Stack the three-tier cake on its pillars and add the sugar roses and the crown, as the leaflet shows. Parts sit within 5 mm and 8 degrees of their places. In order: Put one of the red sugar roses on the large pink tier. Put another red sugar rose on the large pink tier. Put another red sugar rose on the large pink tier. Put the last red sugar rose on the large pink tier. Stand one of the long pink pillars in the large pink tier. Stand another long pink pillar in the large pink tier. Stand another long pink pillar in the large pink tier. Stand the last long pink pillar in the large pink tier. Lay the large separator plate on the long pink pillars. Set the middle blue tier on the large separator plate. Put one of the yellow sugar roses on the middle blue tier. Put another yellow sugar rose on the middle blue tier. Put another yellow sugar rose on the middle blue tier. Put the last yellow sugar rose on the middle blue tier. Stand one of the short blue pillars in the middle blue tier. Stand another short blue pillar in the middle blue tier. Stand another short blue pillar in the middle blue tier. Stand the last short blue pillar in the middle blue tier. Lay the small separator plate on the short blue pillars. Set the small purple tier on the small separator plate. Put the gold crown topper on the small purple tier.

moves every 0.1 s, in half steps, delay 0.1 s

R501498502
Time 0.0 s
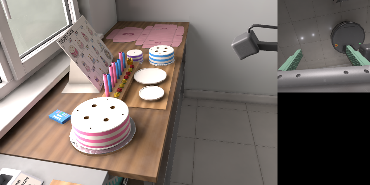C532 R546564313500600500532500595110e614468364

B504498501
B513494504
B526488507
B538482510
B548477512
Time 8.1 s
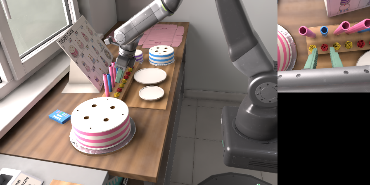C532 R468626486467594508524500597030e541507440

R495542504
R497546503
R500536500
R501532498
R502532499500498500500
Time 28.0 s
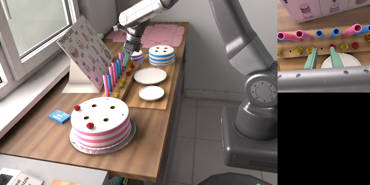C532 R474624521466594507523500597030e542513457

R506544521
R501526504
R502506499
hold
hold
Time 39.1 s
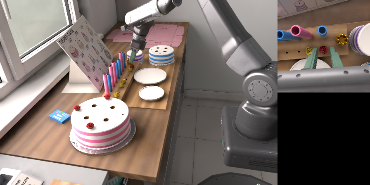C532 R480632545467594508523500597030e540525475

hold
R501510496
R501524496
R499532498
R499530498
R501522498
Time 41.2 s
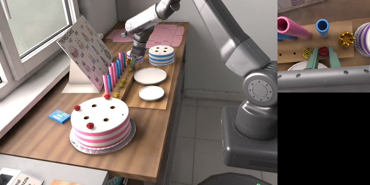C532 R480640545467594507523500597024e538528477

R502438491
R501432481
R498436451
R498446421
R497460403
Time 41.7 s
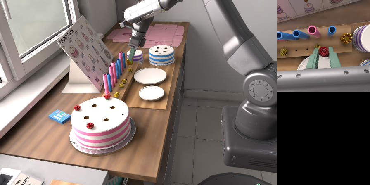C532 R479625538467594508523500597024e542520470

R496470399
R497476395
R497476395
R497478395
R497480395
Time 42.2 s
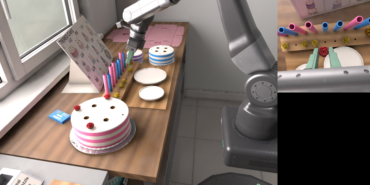C532 R478617508467594508523500597024e549506449

R497480395
R497482395
R497484395
R499484394
R499484394
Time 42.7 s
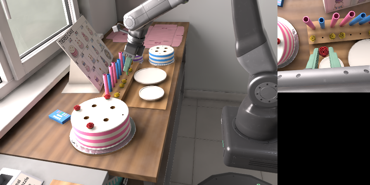C532 R477613479467594508523500597024e556499433

R497484395
R497486395
R497488395
R497490395
R497490393
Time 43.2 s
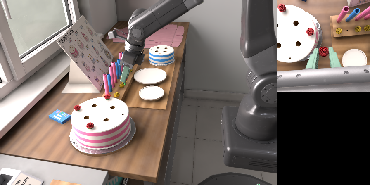C532 R476610454467594508523500597024e562496424

R497494395
R498500397
R499514409
R500526425
R498538457
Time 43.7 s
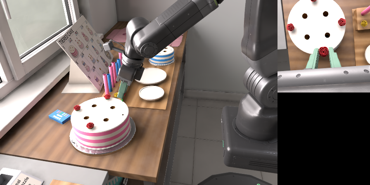C532 R475611425467594508523500597024e563495414

R499540484
R501526498
hold
hold
hold
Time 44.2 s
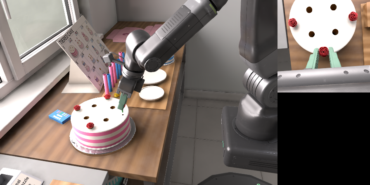C532 R475617423467594508523500597024e559497413

hold
hold
R501500502
R501500504
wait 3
R501504502
R501510502
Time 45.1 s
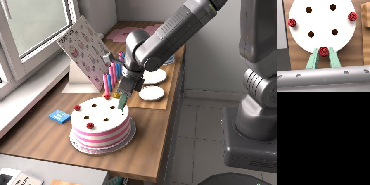C532 R475617423467594508523500597024e559497413

R501518502
R502522499
R502528499
R502528499
R502520501
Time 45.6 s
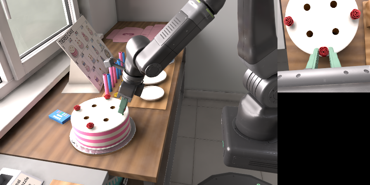C532 R475623424467594508523500597024e553499412

hold
hold
hold
R500500500500500500506
hold
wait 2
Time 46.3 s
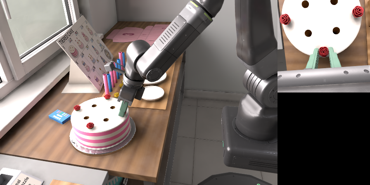C532 R475625424467594508523500597024e553499412

hold
hold
R502498501
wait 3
R502478499
R501454502
R494434516
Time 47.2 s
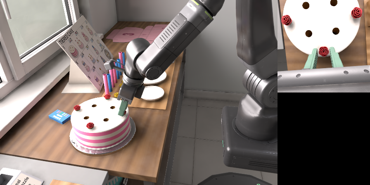C532 R475621424467594508523500597030e556498413

R488428537
R477438565
R468454586
R463468598
R462476600
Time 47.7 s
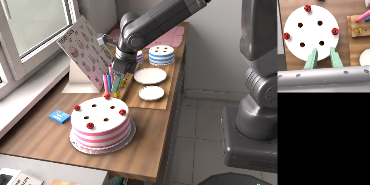C532 R469607439467594507523500597030e561496417

R462480602
R461482603
R461486603
R464492600
R467506590
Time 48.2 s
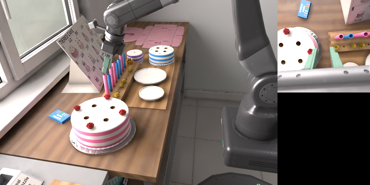C532 R457602469467594507523501597030e549501430

R474522576
R484536546
R495542518
R501526502
R502508499
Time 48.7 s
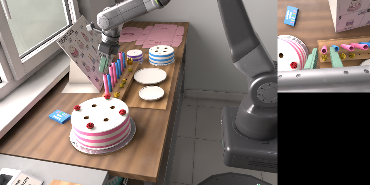C532 R453610480467594507523500597030e541506436

hold
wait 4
R501498498
hold
hold
hold
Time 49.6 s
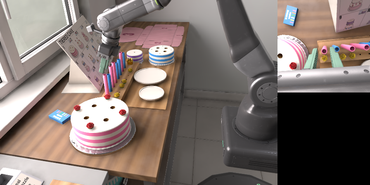C532 R453611480467594508523500597030e541507436

R502516499
R502534499
R502544499
R502542499
R502532499
R502520499
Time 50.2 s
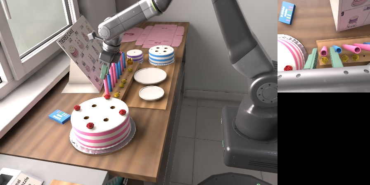C532 R453620480467594508523500597030e536510437

R502508499
hold
hold
R502498499502500501483
hold
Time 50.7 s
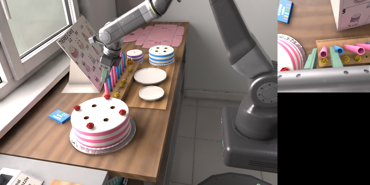C532 R453622480467594508523500597030e535510438

R501498498500500500500
hold
R502498499
hold
R502498499500500500494
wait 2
R502478499
R502456499
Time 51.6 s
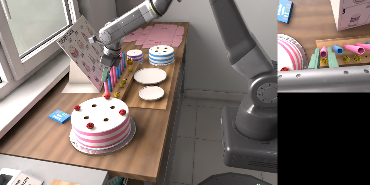C532 R453622480467594508523500597017e535510438

R501436496
R499426488
R496424464
R490430436
R486442415
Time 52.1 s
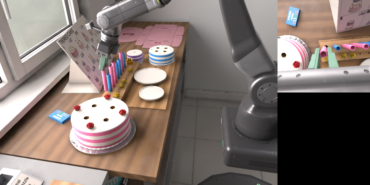C532 R453606477467594508523500597017e543505434

R484450407
R483458403
R484462401
R484464399
R484468399
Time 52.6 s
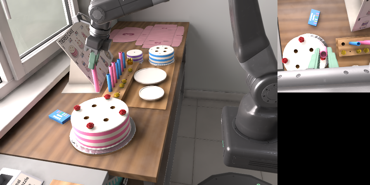C532 R448593452467594509523499597017e549501423

R482474399
R484482401
R487498416
R490518436
R496536466
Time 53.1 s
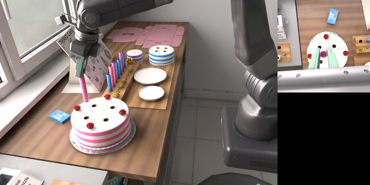C532 R443588426467594509523499597017e549501414

R501542487
R502526499
R502508501
hold
hold
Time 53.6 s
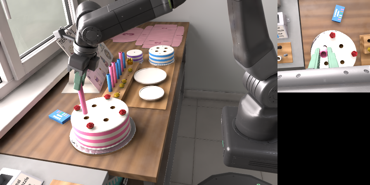C532 R442595421467594508523500597017e546502412

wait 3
R502498501
hold
hold
R502498501
hold
R502504501
R502516501
R503524503
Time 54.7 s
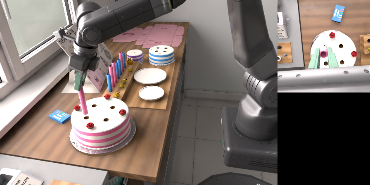C532 R442596422467594508523500597017e546503412

R502526501
R502528501
R502532499
R502542501
R502554501
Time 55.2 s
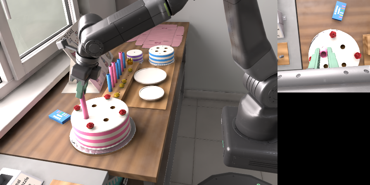C532 R442605422467594508523500597017e542504411

R502558501
R502554501
R502542501
R502526501
R504512501
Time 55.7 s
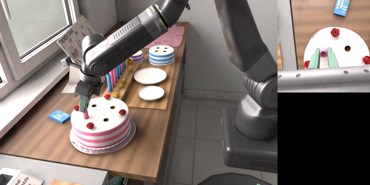C532 R442619422467594508523500597017e535509411

hold
R502500499
R502500499500500500500
hold
hold
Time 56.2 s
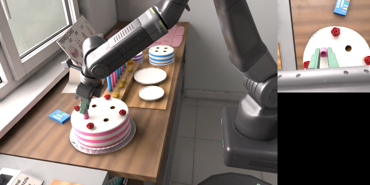C532 R442620422467594508523500597017e535509411

R501500502500500500513
hold
hold
hold
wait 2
R502478499
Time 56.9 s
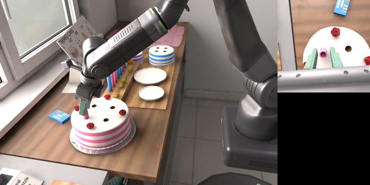C532 R442620422467594508523500597030e535509411

R506456500
R521438507
R538434518
R550442546
R554460574
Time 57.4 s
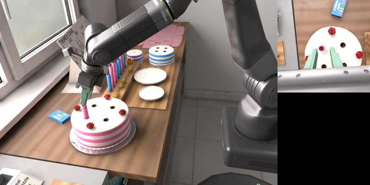C532 R447607425466594508523500597030e547502413

R547476593
R535482600
R525486603
R519490605
R514492606
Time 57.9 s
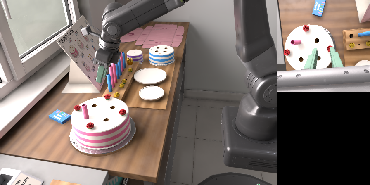C532 R457601448466594508523500597030e553499421

R510494607
R506498609
R503500607
R501502608
R498506604
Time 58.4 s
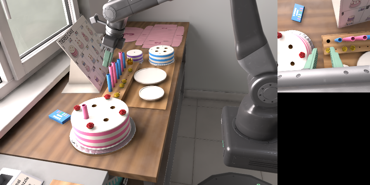C532 R459601477467594508523500597030e550501432

R496518595
R496530580
R497540549
R499540519
R501526502
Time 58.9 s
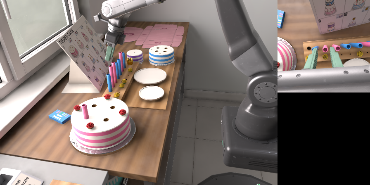C532 R458607500467594508523500597030e542508444

R502508499
hold
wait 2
R501498498
R501498496
hold
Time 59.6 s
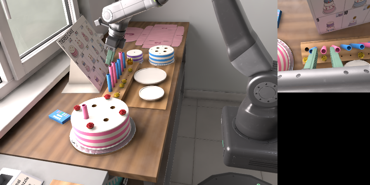C532 R457611500467594508523500597030e540509445

hold
hold
R501516498
R501534498
R501544498
R502542499
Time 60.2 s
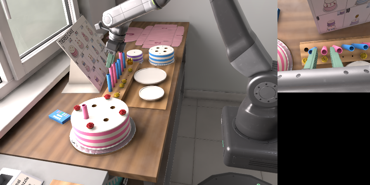C532 R457617500467594508523500597030e538511446

R502532499
R502518499
R502506499
hold
hold
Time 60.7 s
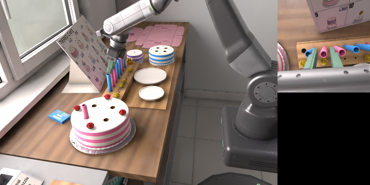C532 R457622500467594508523500597030e536513447

R501498498
R501498498500500500483
hold
hold
hold
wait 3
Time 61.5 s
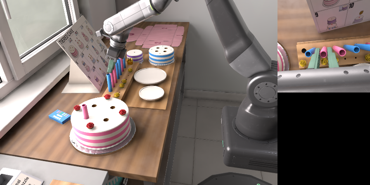C532 R457622500467594508523500597017e536513447

R502498499500500500494
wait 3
R501480498
R501458498
R507438496
R518432489
R534432467
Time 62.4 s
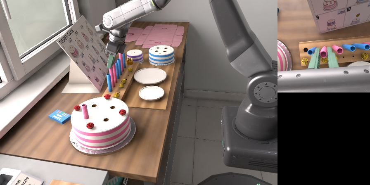C532 R458614500467594508523500597017e539510446

R549438445
R547446424
R537454412
R521460407
R510462404
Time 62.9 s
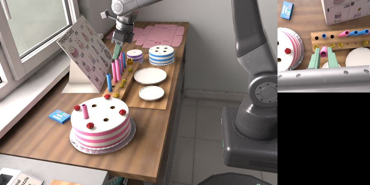C532 R468599484466594508523500597017e555499434

R499464402
R489466401
R477470403
R465472406
R451478414
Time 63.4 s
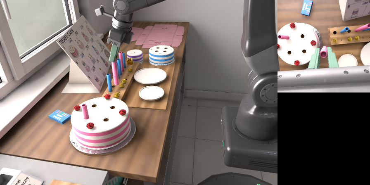C532 R466590458467594509523499597017e564495423

R439486424
R429506441
R429524462
R451538483
R478538496
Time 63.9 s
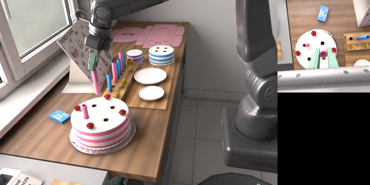C532 R450589440467594508523499597017e553499418

R496524499
hold
hold
R502498501
hold
hold
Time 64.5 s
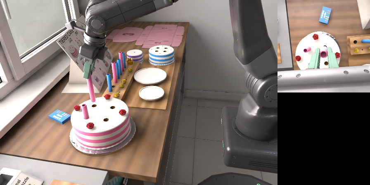C532 R446595439467594508523500597017e548501418

R502498501
R503498503
hold
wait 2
R502510499
R502522499
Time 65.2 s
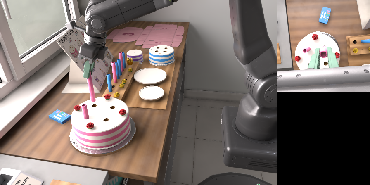C532 R446595440467594508523500597017e548501418

R502526499
R502526499
R504530499
R502538499
R502550499
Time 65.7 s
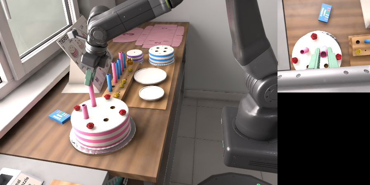C532 R446603440467594508523500597017e545503418

R502558501
R502556501
R502548501
R502532499
R502520499
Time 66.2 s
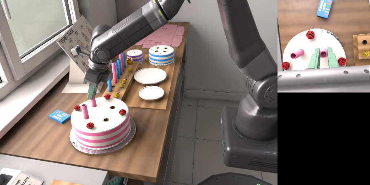C532 R446618440467594508523500597017e538506418

hold
hold
R502498499
hold
R502498499500500500513
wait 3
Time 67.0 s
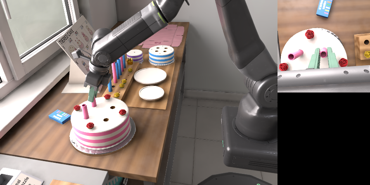C532 R446619440467594508523500597017e537507418

hold
hold
hold
hold
R502478501
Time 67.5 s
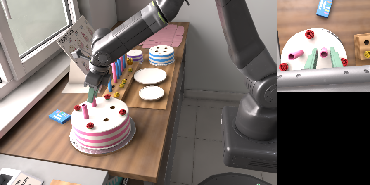C532 R446619440467594508523500597030e537507418

R503456503
R505438511
R508432527
R513442559
R519460588
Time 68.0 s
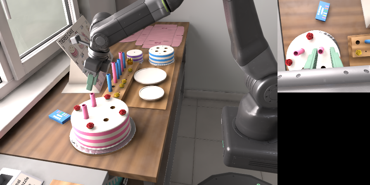C532 R447606444467594508523500597030e543504419

R521474604
R522482608
R522488608
R522492606
R522494606
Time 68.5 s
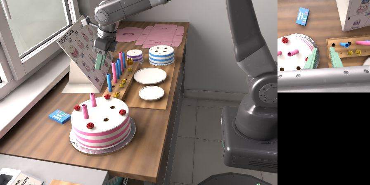C532 R453601475467594508523500597030e546503432

R524496606
R524502606
R521508604
R519518596
R517532581
